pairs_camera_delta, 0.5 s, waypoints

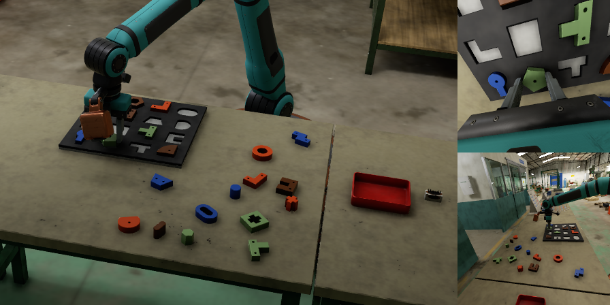R -312 -44 1860, -6 83 55, 98 15 -12, 46. Camera 1040, 6 -83 -55

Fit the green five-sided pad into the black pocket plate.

position x=+0 y=+8 z=+6 grip=-10
